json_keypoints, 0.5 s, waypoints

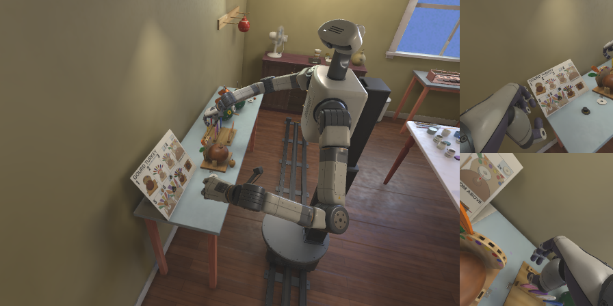R 624 -215 896, 0 -19 -98, 100 -8 2, 23, tips 15 28 124, 24 65 125, 6 66 125, -10 40 66, -22 40 59. L 470 440 1026, 22 -41 -88, -91 25 -34, 13, tips 17 -27 106, 18 -66 108, 7 -44 74, -10 -41 66, -21 -39 60. Base. Camera 349 1047 1708, 9 -77 -63, -99 -15 4
{"right": {"points": [623.7, -191.6, 1013.6, 603.0, -213.0, 895.4, 645.4, -216.4, 896.2], "thumb": [15.2, 28.0, 124.1], "index": [23.9, 65.4, 125.0], "middle": [6.4, 65.8, 124.9], "ring": [-10.0, 40.1, 66.2], "little": [-21.8, 39.5, 59.3]}, "left": {"points": [444.0, 490.2, 1132.4, 455.4, 444.5, 1020.8, 485.1, 436.5, 1031.9], "thumb": [17.3, -27.5, 106.4], "index": [17.6, -66.3, 107.7], "middle": [6.6, -43.9, 73.9], "ring": [-9.6, -40.6, 66.1], "little": [-21.1, -39.2, 59.9]}, "base": [0.0, 0.0, 0.000]}

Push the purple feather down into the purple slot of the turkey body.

{"right": {"points": [613.6, -359.4, 959.2, 593.1, -350.4, 839.4, 635.4, -354.4, 839.5], "index": [23.9, 65.3, 125.0], "middle": [6.4, 66.1, 124.9], "ring": [-10.0, 40.0, 66.1], "little": [-21.5, 39.7, 58.8]}, "left": {"points": [444.2, 490.6, 1132.5, 455.5, 445.1, 1020.8, 485.3, 437.0, 1031.9], "thumb": [17.3, -27.4, 106.3], "middle": [6.6, -43.9, 74.0], "little": [-21.8, -39.0, 59.2]}, "base": [0.0, 0.1, 0.000]}
